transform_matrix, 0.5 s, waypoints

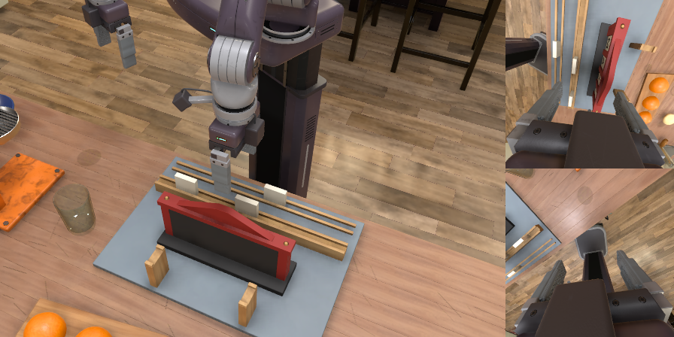R 349 -28 258, 0 0 -100, 0 -100 0, 94. L 356 383 236, 0 0 -100, 91 42 0, 94. Base. Camera 738 855 892, -45 -50 -74, -76 66 1
right matrix: 1.000 0.000 -0.003 0.349 0.000 -1.000 -0.002 -0.028 -0.003 0.002 -1.000 0.258; gripper: 0.094
left matrix: -0.418 0.909 0.000 0.356 0.909 0.418 0.002 0.383 0.002 0.000 -1.000 0.236; gripper: 0.094
base: 0.000 0.000 0.000

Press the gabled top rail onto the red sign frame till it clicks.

right matrix: 1.000 0.000 -0.001 0.349 0.000 -1.000 -0.001 -0.028 -0.001 0.001 -1.000 0.258
left matrix: -0.418 0.909 -0.010 0.312 0.909 0.418 -0.003 0.362 0.002 -0.010 -1.000 0.248
